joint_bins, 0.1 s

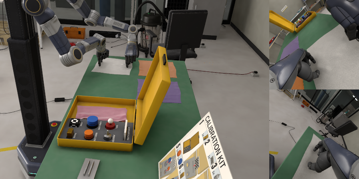R joints -12 31 -66 72 43 -49 -24, 297 213 16, 0 3 -100, -1 100 3, 28, tips 15 17 124, 15 76 125, 6 43 74, -10 40 66, -21 39 59. L joints 48 45 -73 57 82 -76 -92, 485 216 15, 0 -1 -100, -1 100 -1, 15, tips 16 -25 124, 16 -67 124, 7 -43 71, -10 -40 63, -21 -39 57. Torso joints 665. Base. Camera 644 -1418 771, -5 86 -50, 99 9 6

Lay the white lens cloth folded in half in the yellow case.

128 128 128 128 128 128 128 55 129 132 127 129 125 127 128 128 127 128 128 127 128 128 128 128 128 128 129 128 128 129 47 127 140 130 127 118 130 128 128 130 128 128 130 128 128 130 128 128 128 128
